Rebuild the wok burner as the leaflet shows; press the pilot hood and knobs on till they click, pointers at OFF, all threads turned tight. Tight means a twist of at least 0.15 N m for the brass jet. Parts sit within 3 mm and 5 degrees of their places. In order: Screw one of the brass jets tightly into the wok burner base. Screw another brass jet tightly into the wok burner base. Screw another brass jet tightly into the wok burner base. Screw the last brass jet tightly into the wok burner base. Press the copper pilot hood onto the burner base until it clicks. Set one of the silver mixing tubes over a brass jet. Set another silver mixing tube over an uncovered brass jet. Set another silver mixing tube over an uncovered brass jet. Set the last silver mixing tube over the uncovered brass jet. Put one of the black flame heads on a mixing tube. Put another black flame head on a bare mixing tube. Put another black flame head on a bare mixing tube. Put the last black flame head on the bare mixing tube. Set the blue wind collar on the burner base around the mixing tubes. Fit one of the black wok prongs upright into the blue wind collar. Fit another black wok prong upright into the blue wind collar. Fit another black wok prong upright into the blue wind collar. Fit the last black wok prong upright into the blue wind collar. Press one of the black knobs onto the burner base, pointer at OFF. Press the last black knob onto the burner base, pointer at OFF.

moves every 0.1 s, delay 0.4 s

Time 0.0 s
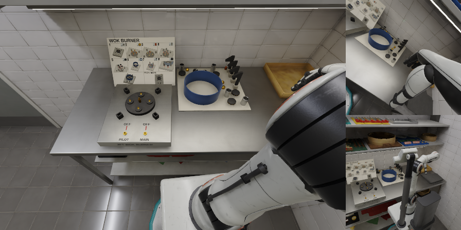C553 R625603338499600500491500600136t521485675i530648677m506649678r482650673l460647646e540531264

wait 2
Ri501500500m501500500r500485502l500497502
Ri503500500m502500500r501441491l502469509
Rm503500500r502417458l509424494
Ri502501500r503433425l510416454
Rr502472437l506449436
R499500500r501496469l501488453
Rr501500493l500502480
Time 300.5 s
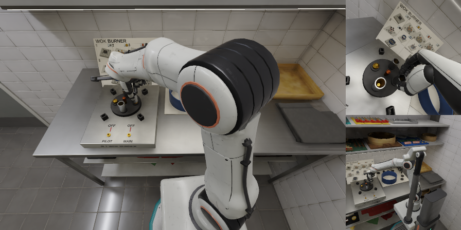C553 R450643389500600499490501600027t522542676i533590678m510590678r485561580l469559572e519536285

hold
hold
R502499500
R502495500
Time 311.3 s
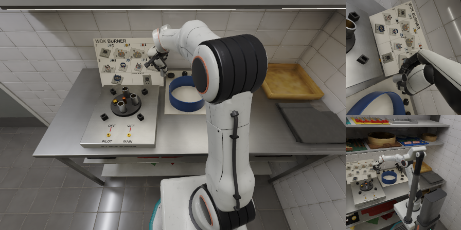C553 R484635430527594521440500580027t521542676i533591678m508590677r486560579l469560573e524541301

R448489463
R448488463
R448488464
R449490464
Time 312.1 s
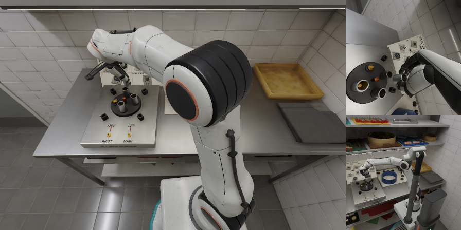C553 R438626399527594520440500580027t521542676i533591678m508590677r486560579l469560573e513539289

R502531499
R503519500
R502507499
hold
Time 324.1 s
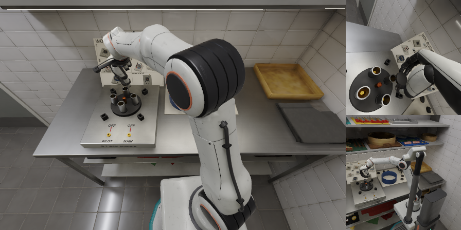C553 R437634403512599508439501579044t522532676i534596678m509597678r486560580l469559572e514541295

hold
hold
hold
hold
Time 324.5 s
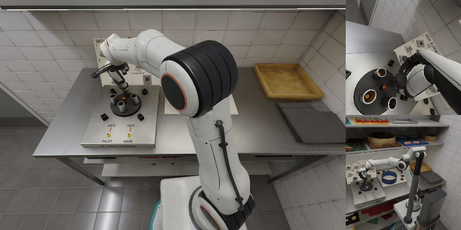C553 R434638402511599507439501579044t522532676i534596678m509597678r486560580l469559572e512542296

R503499499
hold
hold
R501497500
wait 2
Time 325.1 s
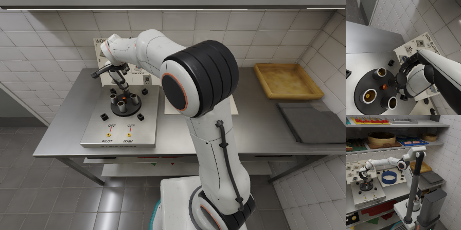C553 R435638402511599507439501579044t522532676i534596678m509597678r486560580l469559572e512542296

R502502499
R502504499
R501506499
R501506499
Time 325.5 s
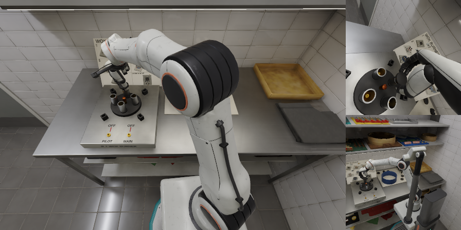C553 R435638402511599507439501579044t522532676i534596678m509597678r486560580l469559572e512542296

R501506499
R501504500
R501502499
hold
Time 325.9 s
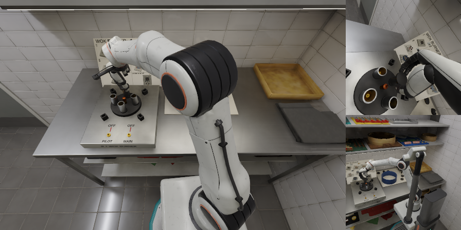C553 R435640402511599507439501579044t522532676i534596678m509597678r486560580l469559572e512542296

hold
hold
R501498499t500508499i499495499m500497499
R501497499t501500500i500499500m500499500
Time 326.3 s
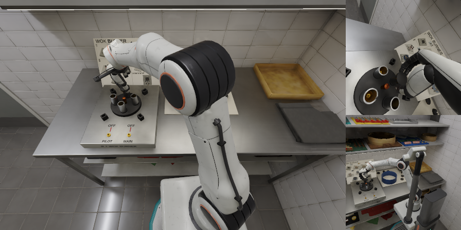C553 R435643402511599507439501579044t522532676i534596678m509597678r486560580l469559572e511543297

Rt500499500i500501500m500501500
Rt500499500i500502500m500502500
Rt500499500i500502500m500503500
Rt500498500i500503500m500503500
Rt500493500i500509500m500507500r500500504l500498504
Rt500495500r500498505
Rt500498500r500496506l501498508
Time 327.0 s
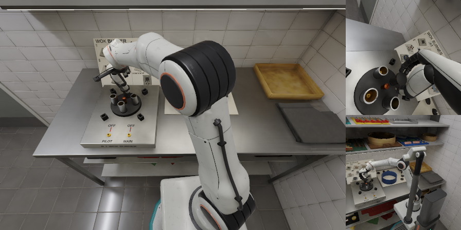C553 R435642402511599507439501579048t522530677i534598678m509599678r486560580l469559572e511542297

Rt500501500m500502500r500498507l501498506
R502496499t500499500i499502500m500504500r500499506l500500504
R502490499t500497500i499504500m500504500r500501505l500500502
R505483499499502500500i500503500m500503500r500500503l501500502
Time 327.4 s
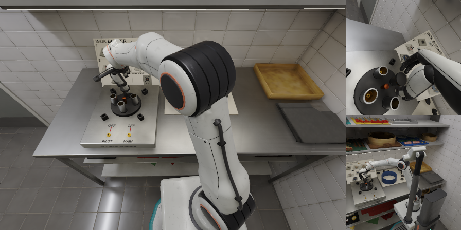C553 R435642402511599507439501579061t522524677i534607678m509606678r486559584l469557576e511542297

R514477497499504500500r500500503l501500502
R527476496500508501500l501500502
R544484493500514501500l500499501
R558493490499518501500
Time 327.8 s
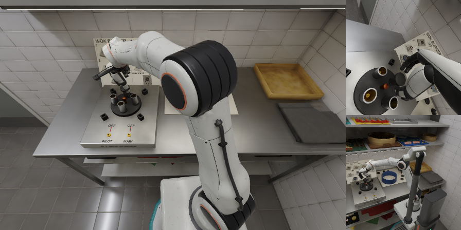C553 R435640402511599507439501580066t522523677i533610678m509610678r486557592l469556582e512542297

R564498489499520501500
R565499489499521500500
R565500490499521500500
R565500491499521500500
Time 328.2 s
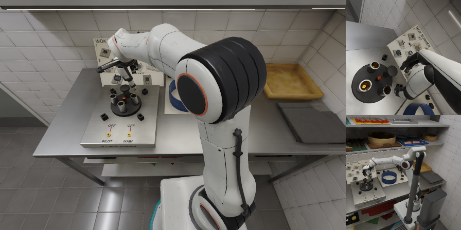C553 R449632400511599505453501588068t522522677i534611678m509611678r486557594l470556584e518538290

R567500492499521500500
R566500495499521500500
R566500498499521500500
R566500502499521499500
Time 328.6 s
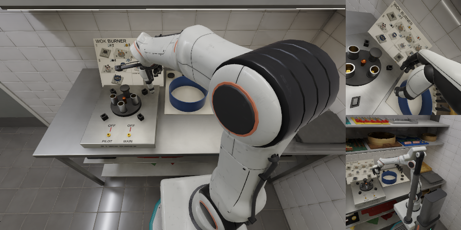C553 R477632396508600501482500598068t522522677i534611678m509611678r486557594l470555584e528533279

R566500505500522499500
R566500508500523500500
R565500511500522500500
R565500515501522499500
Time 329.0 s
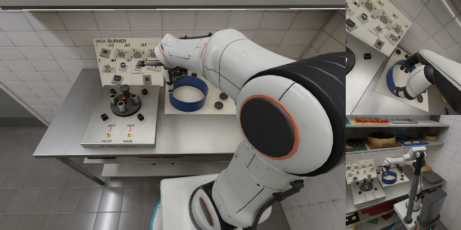C553 R505632394505600498514501599068t522522677i534611678m509611678r486557594l470555584e534531271

R564499518501522499500
R562500520501522499500
R563502522501522499500
R561508522501522499500
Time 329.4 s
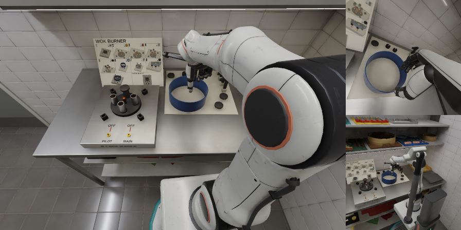C553 R532632398502600497545502589068t522522677i534611678m509611678r486557594l470555584e536531271

R558517521502521499500
R552529518502518499500
R542541514501514499500
R531549510501511498500
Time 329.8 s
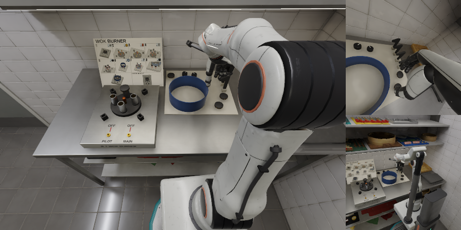C553 R559633407500600497572502570068t522522677i534611678m509611678r486557594l470555584e537533282

R518550506501507498500
R508544503
R502531500502501499500
R500519499
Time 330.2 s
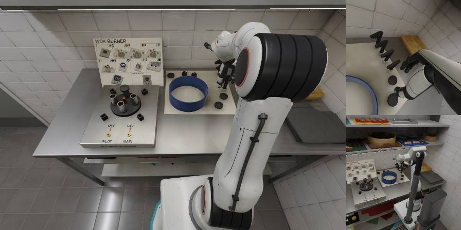C553 R579647414498600498587503550068t522522677i534611678m509611678r486557594l470555584e542539298

R500508499
hold
hold
hold
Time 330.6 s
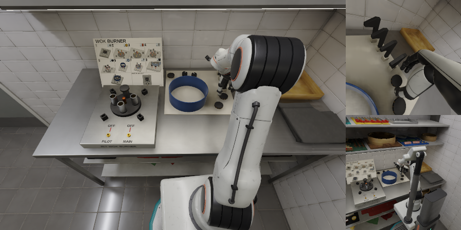C553 R582663415499600499589501546068t522522677i534611678m509611678r486557594l470555584e544544308

hold
hold
R499500499
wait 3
R499503500t500504500i500495500m500496500
